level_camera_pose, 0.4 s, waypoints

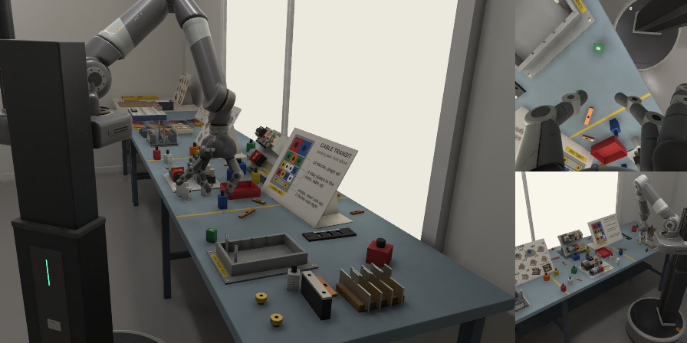R -111 453 1315, 0 100 0, -95 0 30, 48, tips 0 -36 175, 30 124 158, 0 35 178, -30 125 157. Base. Camera 608, 1 29 96, 100 -3 0
R472613579500600500405500530048t500500500i500500500m500500500r500500500 B500500500

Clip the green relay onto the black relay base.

R472613579500600500405500530049i500501499r500501500 B449502445
